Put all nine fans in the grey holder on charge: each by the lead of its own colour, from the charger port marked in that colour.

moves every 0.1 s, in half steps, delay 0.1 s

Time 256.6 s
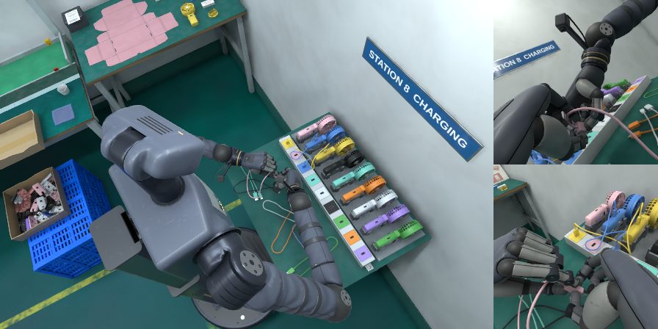C562 R490783375436570532555512583000t518537606i519555608m507545563r490543556l478542551e524737260 L488778376570567477436574522008t515470624i515437625m506457574r490460566l479461560e368733412

Lt500495500i500501500
Lt500499500i500503500
Lt501493498i502509497m500500499r500500499l500500499
Lt502487496i503516495m500500497r500500497l500500497
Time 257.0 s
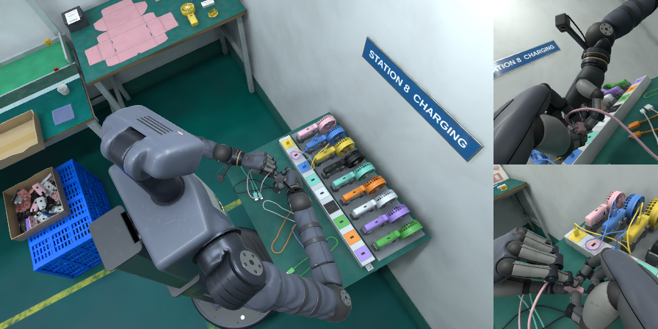C562 R489783375436570532555512583000t518537606i519555608m507545563r490543556l478542551e524737261 L488777376570567477437574522004t515467625i515438626m506457574r490460566l479461560e368733412

Lt502483494i503519493l501500497
Li503518493m500500497r500500497
Lt502483494m500500497r500500497l501499498
Lm500500497l501500498
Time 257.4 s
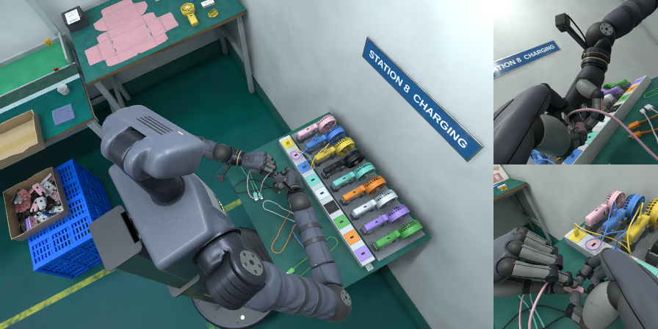C562 R489783375436570532555512583000t518536606i519555608m507545563r490543556l478542551e524737261 L488778376570567477437574522002t515465624i516440626m506457570r490460562l479461556e368733412

Lm500500497r500500497l500500498
Rt501512494i502489493 L501500498
Rt501504498i501496498 Lm500500497r500499497l500500498
Rt500499500i500501500
Rt500498500i500502500 Lm500500497l500499498
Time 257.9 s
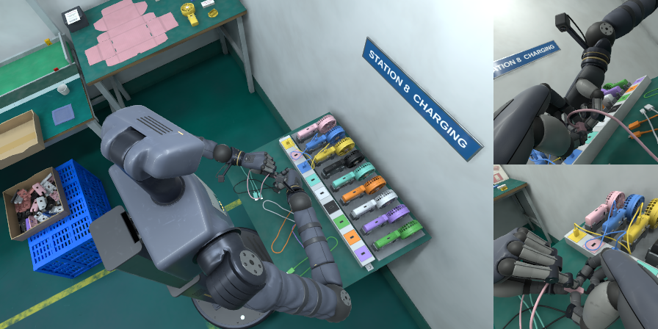C562 R489783375436570532555512583000t517536606i519555608m507545563r490543556l478542551e524737260 L488778376570567477436574522002t515465624i517440626m507457566r490460559l479460554e368733412

Rt500496500i499504500
Rt501496500i500504500 Lm500499498r499499499
Rt500490501i499511500m500499505r500498503l501498502
Rt500494501i499509499m500498507r500497504l500499503 Lm500499499r500499499l500499499
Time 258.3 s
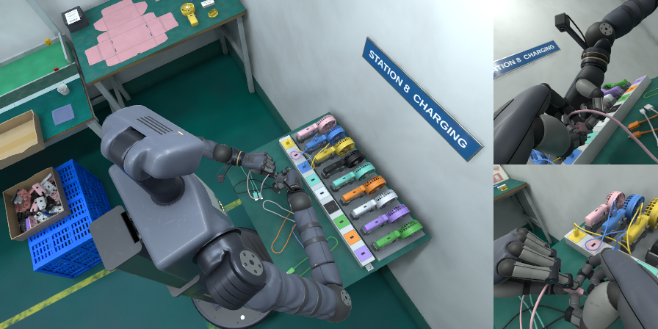C562 R490783375436569532555512583005t517532606i519559609m507545563r490543556l478542551e524737260 L488778376570567477436574522002t515465624i517440626m507456563r490459557l478459552e368733412

Rt500497500m500499507r500498506l501498505
Rm500500506
R503500499l500500502 Lt503483494r500498499
R511498494r500500502l500500502e512488496
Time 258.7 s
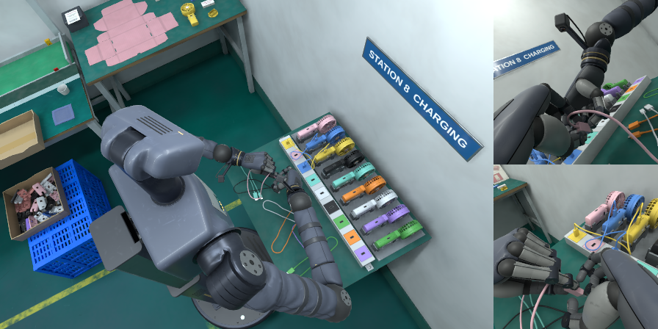C562 R490783375436570532555512583014t517526607i518568608m507543572r490540562l479539556e524737260 L488778376570567477436574522003t515465624i517440626m507455562r490458556l478458551e368733412

R524496490r500500502
R537494485r500500502l500500502
R545494480r500500502 L499498502500498500500
R553490477 L498488510501496503500
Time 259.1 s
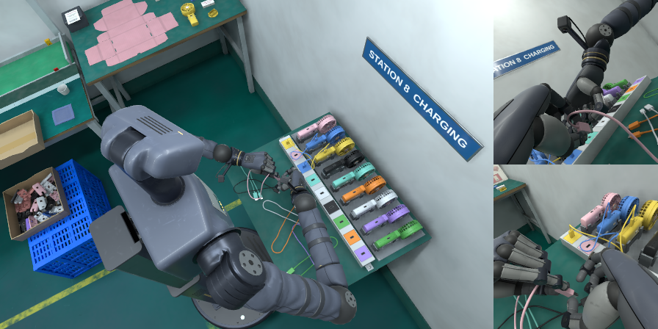C562 R494782373436570532555512583015t518526607i518568608m507543574r490540565l478539558e528734259 L488778376570567477437574522003t515465624i517440626m507455562r490457556l478458551e368733412

R558488475l501500501 L499480517501492509500
R556488476 L505480524502484516500
R550490480l501499501 L513484527503478523500
R530494486 L518488529504474526500
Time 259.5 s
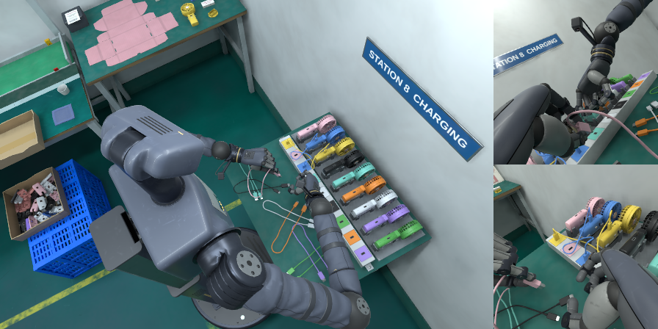C562 R506780368436570532555512583015t518526607i518568608m507543574r490540566l479540559e534725254 L488774380567572482430570518003t515465624i517440626m507455562r490457556l478458551e366733411

R509498495 L521492528504474526500
L523496529504474528500
L523498529504474528500
L524498530504474526500
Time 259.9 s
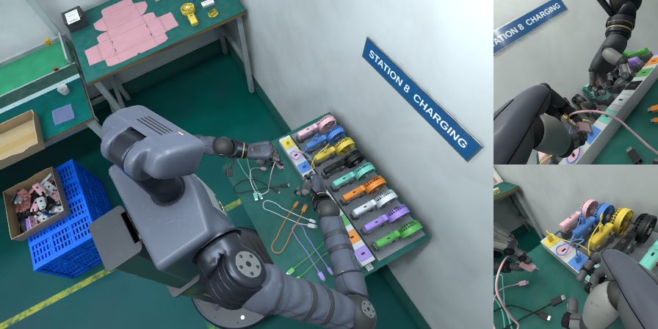C562 R510779366436570532555512583015t518526607i518568608m507543574r490540566l479539560e535722253 L492773386554584496416554504003t515465624i517440626m507455562r490457556l478458551e367740402

L525500528504474526500
L527502529505474528500
L528502527505474528500
L528504527504474528500t504483494
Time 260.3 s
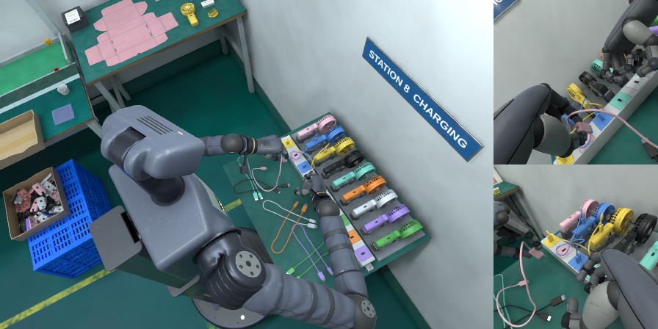C562 R510779366436570532555512583015t518526607i518568608m507543574r490540566l479539560e535722253 L497773393535593507407536488003t515465624i517440626m507455562r490457556l478458551e378749394

L527506529504474526500
L529508529504474526500
L530512528504474528500
L532514527504476528500
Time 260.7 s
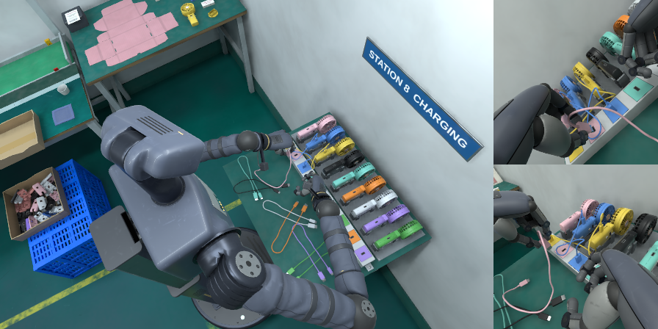C562 R510779366436570532555512583015t518526607i518568608m507543574r490540566l479539560e535722253 L502775400514598515406518470003t517465624i517440626m507455562r490457556l478458551e396755390

L532518527504476526500
L529524523503482519500
L525526517502488512500e543494505
L515518511502494505500e523494512
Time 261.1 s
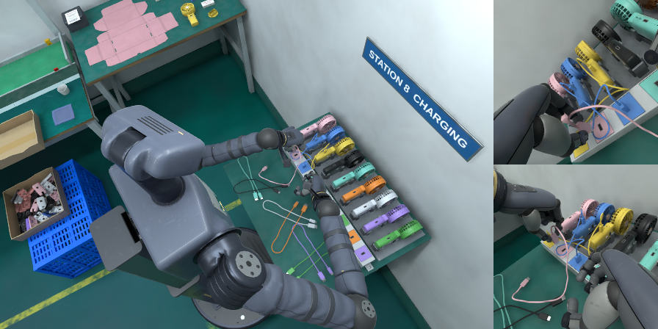C562 R510779366436570532555512583015t518526607i518568608m507543574r490540566l479539560e535722253 L508779406493598517411502455003t517465624i517440626m507455562r490457556l478458551e413756388

hold
R500498500 L499500502500500500500
hold
hold
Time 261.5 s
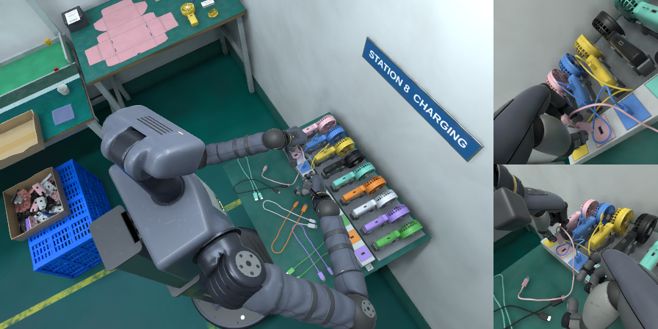C562 R510779366436570532555512583015t518526607i518568608m507543574r490540566l479539560e535722253 L510781407490598518412500452003t517465624i517440626m507455562r490457556l478458551e416755389

hold
hold
L498502499
L499514497
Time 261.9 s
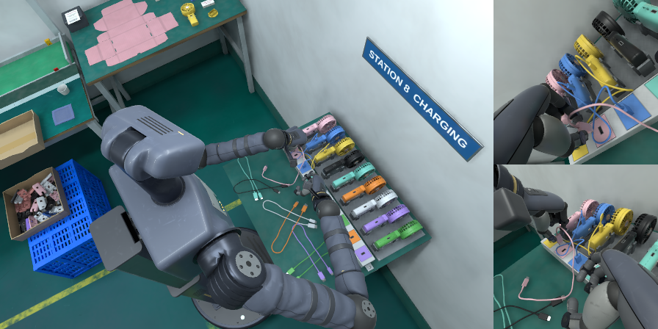C562 R510779366436570532555512583015t518526607i518568608m507543574r490540566l479539560e535722253 L510781407490598518412500452003t517465624i517440626m507455562r490457556l478458551e416755389

L499526497498502499500
L499528497
L500520500
L500512500
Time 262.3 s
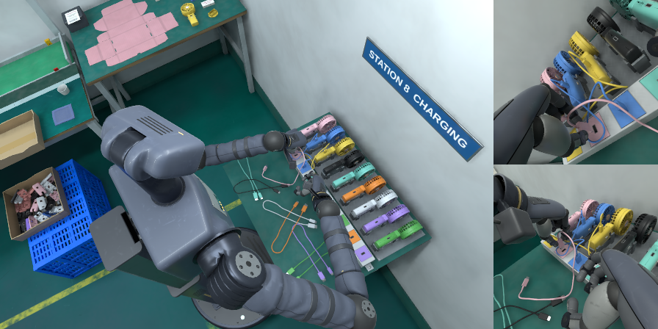C562 R510779366436570532555512583015t518526607i518568608m507543574r490540566l479539560e535722253 L510786407490598517412499453003t517465624i517440626m507455562r490457556l478458551e414756388

Lt500483494
hold
hold
L500500500502500501500
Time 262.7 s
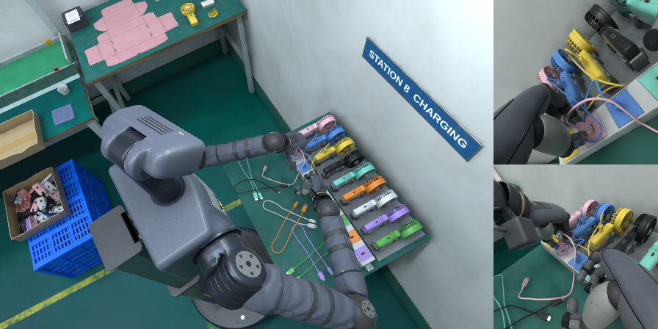C562 R510779366436570532555512583015t518526607i518568608m507543574r490540566l479539560e535722253 L510787407490598517412499453003t516465624i517440626m507455562r490457556l478458551e414756388

L501504503
L502506505
L500508504
L499510502
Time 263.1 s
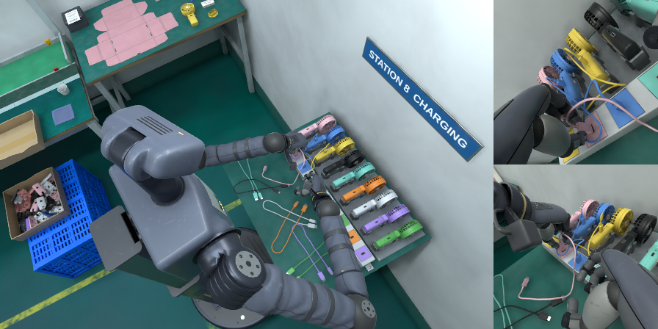C562 R510779366436570532555512583015t518526607i518568608m507543574r490540566l479539560e535722253 L510788407490598518412500453003t515465624i517440626m507455562r490457556l478458551e414756388

L496512498
L497510497
hold
hold
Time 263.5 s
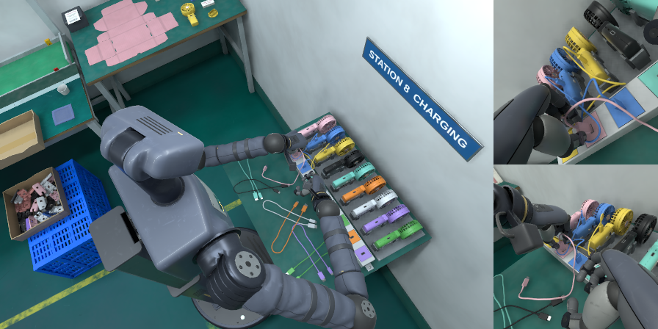C562 R510779366436570532555512583015t518526607i518568608m507543574r490540566l479539560e535722253 L510789408490598518412500453003t514465624i517440625m507455562r490457556l478458551e414756388

L498508499
Lt503480492i502521491m500500501
L499508497499494502500t505470486i505531485r499501501e502500501
L499508497499488502500t506468485i507532484e506498500
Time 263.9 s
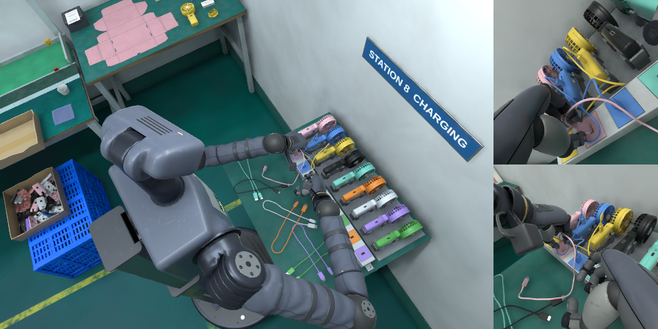C562 R510779366436570532555512583015t518526607i518568608m507543574r490540566l479539560e535722253 L510789407490598518412500453003t513465624i516441625m507455563r490457556l478458551e414756388

L497510497499484502500t506468485e506498500
L496514498499484502500r500499500e506500500
L496516498e502502501
L494518498
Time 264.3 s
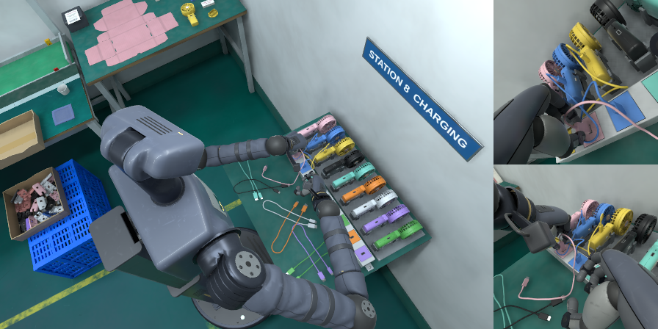C562 R510779366436570532555512583015t518526607i518568608m507543574r490540566l479539560e535722253 L510789407489598517417500444002t513464624i516440625m507455563r490457556l478458551e416756388

L492520499
L492524499
L493526497
L493522497
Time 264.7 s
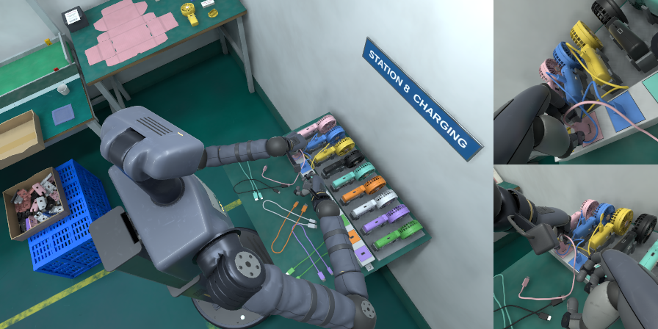C562 R510779366436570532555512583015t518526607i518568608m507543574r490540566l479539560e535722253 L510791407489598517417500444001t512464623i516440625m507455563r490457556l478458551e415756388

hold
L493520497
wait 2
L494514500
L496510500
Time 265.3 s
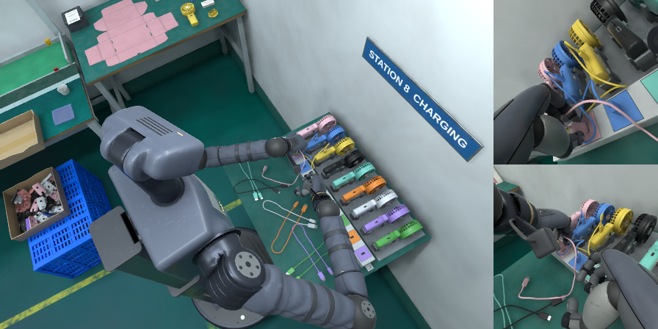C562 R510779366436570532555512583015t518526607i518568608m507543574r490540566l479539560e535722253 L510791407489598517418501443001t511464623i516440625m507455563r490457556l478458551e415756388

L496510500
hold
hold
L496510498499494502500e502498501
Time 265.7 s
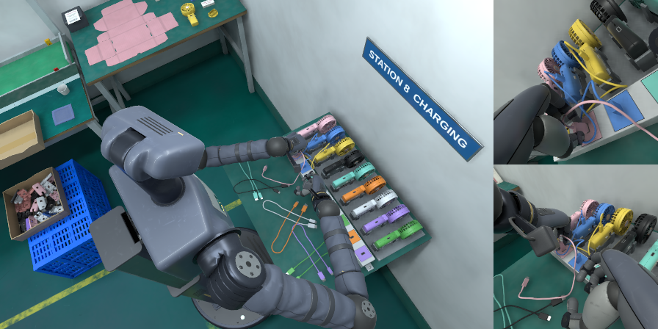C562 R510779366436570532555512583015t518526607i518568608m507543574r490540566l479539560e535722253 L510791407489598517417500444001t511464623i516440625m507455563r490457556l478458551e415756388

L497510497499488502500e507498503
L497512497499486502500e507498503
L494516498499486502500e507498503
L494518498499480502500e511496505
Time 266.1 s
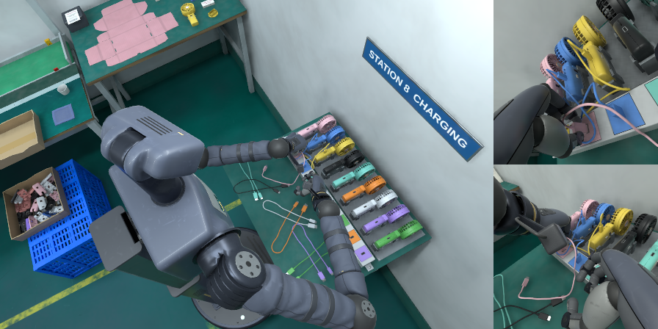C562 R510779366436570532555512583015t518526607i518568608m507543574r490540566l479539560e535722253 L510791407488598516422501437001t510464623i516440625m507455563r490457556l478458551e417755389

L494520498497476503500e515496506
L493522497497484503500e507498503
L491524496498496504500
L491526496498510504500
